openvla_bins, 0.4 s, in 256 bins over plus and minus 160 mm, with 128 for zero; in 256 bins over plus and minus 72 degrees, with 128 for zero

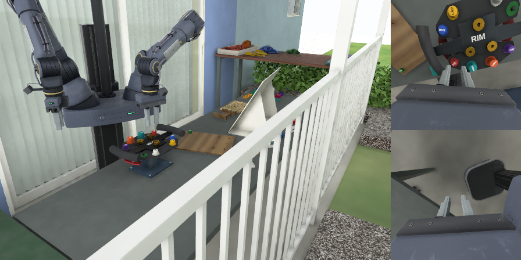R -523 -19 1169, 0 92 39, -20 -38 90, 27. L -172 -32 1210, 0 92 39, -81 23 -54, 25. Base. Camera 597, 0 -92 -39

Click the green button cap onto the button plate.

128 128 128 128 128 128 62 170 110 191 128 128 128 58 128 128 128
